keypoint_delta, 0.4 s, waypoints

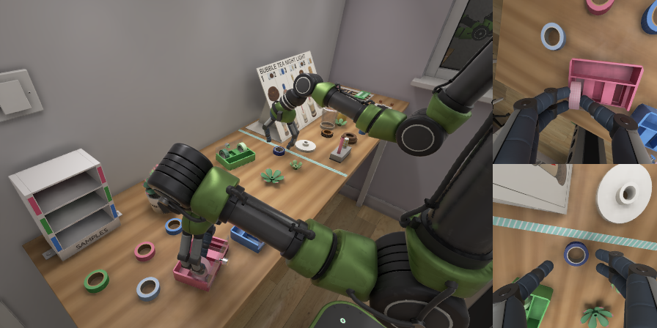R 143 504 862, 0 100 0, 91 0 -41, 62, tips 0 -41 145, 12 38 147, -12 39 146. L -77 482 339, -6 98 -19, 31 20 93, 11, tips 0 14 144, 12 -14 146, -12 -14 146. Base. Camera 1354, 2 58 82, 100 -4 0

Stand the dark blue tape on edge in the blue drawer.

R499528500516500493485501507t500512500i500488499m500488500 L501516499498498500504504520t500492497i500507498m500507498
